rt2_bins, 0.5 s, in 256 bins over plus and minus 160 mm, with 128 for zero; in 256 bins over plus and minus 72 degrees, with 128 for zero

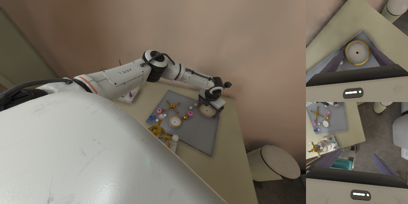R 325 -181 474, 0 0 -100, 0 -100 0, 128. L 667 84 28, 36 -9 -93, -25 -97 0, 111. Base. Head 45 49. Camera 126 55 562, 47 46 -75, 70 -71 0

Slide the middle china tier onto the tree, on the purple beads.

0 128 128 128 128 128 128 0 128 128 129 128 128 128 83 128 128 128 128 128
